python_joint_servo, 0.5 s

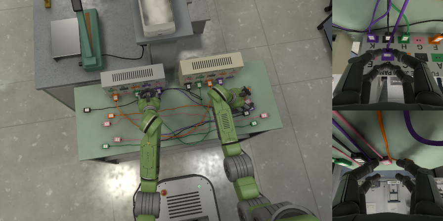R joints -2 2 57 39 -7 -118 36, 557 -366 886, 0 -73 -68, 100 0 0, 37, tips 18 -26 146, 18 27 146, -18 26 146, -18 -26 147. L joints -12 -21 71 66 15 -83 -55, 640 114 974, 73 -1 -69, 1 100 0, 18, tips 19 16 147, 18 -18 147, -18 -6 146, -18 4 146. Torso joints 698. Base. Camera 280 91 2014, 25 -4 -97, -17 -99 0
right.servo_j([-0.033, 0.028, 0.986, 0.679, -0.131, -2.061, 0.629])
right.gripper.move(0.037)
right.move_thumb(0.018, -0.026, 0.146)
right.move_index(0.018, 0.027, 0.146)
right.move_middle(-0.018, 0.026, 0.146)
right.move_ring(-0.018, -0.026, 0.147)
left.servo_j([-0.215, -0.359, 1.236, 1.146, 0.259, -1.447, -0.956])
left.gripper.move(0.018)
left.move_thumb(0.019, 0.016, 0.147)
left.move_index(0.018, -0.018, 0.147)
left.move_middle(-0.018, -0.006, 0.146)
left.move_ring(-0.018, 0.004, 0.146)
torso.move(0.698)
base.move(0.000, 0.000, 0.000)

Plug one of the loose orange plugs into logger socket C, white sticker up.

right.servo_j([-0.009, -0.151, 1.092, 0.867, -0.179, -1.891, 0.265])
right.move_middle(-0.018, 0.027, 0.146)
right.move_ring(-0.018, -0.026, 0.146)
left.gripper.move(0.003)
left.move_thumb(0.019, 0.005, 0.142)
left.move_index(0.018, 0.000, 0.140)
left.move_middle(-0.018, 0.009, 0.139)
left.move_ring(-0.018, -0.012, 0.138)
